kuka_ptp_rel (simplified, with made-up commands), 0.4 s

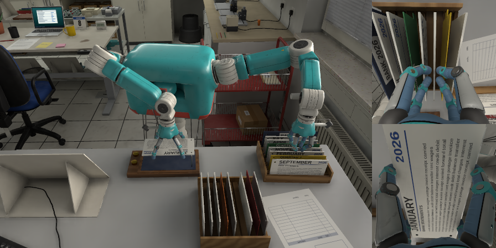R joints 124 14 -105 90 -60 58 121, 376 71 840, 2 0 -100, -82 57 -1, 126, tips 0 -82 117, 81 0 117, 0 82 117, -83 0 117. L joints 89 116 -94 106 -74 77 58, 333 580 880, 1 0 -100, 60 80 0, 18, tips 0 15 123, 16 0 123, 0 -16 123, -15 0 123. Torso joints 322. Base. Camera 1230 325 1583, -80 -17 -57, -19 98 -2

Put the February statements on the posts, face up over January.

R: PTP_REL {A1 0.15, A2 -0.43, A3 -0.31, A4 0.10, A5 -0.44, A6 -0.57, A7 0.59}
L: PTP_REL {A1 -0.02, A2 0.00, A3 -0.02, A4 -0.04, A5 0.02, A6 -0.03, A7 -0.05}
